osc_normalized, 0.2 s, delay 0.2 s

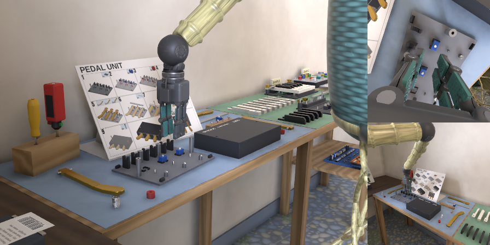R 682 -80 89, 1 0 -100, -98 -18 -1, 28. Camera -124 826 432, 62 -74 -26, -76 -65 0

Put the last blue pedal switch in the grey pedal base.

[0.036, -0.280, -0.001, 0.001, 0.003, 0.166, 0.51]
